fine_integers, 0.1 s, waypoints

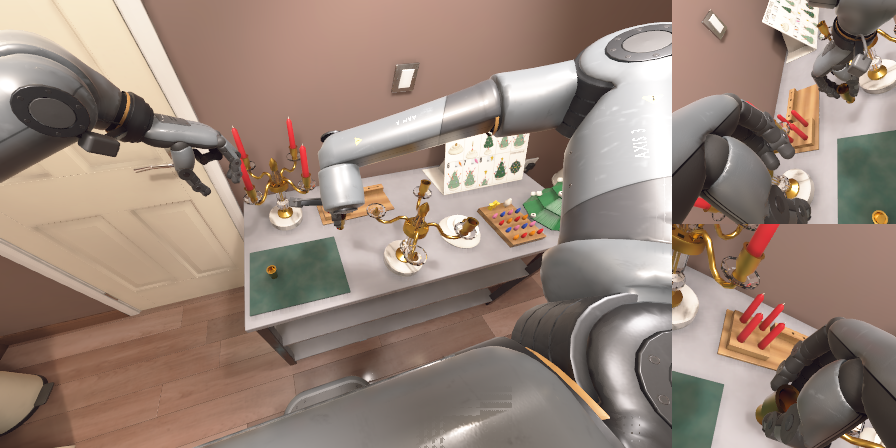R 506 -137 235, 1 -2 -100, 92 -38 2, 20, tips 17 28 123, 25 64 124, 6 66 124, -14 43 56. L 509 102 410, 2 -1 -100, -48 88 -2, 39, tips 17 -19 124, 26 -75 125, 6 -75 125, -13 -40 67. Base. Head -16 50. Camera 124 -21 685, 62 -18 -77, -27 -96 0
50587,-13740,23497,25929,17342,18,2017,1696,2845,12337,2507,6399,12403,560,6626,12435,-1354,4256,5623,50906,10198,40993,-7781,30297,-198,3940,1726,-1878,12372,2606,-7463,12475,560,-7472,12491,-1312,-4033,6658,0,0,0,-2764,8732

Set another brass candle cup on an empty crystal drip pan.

50776,-19984,27434,26111,17323,280,537,1873,4533,11839,2408,5709,12205,560,5650,12062,-1343,4261,5615,50897,10107,41005,-7797,30319,-260,3948,1732,-1887,12373,2621,-7467,12473,560,-7477,12487,-1322,-4053,6659,3,0,5,-2909,8733
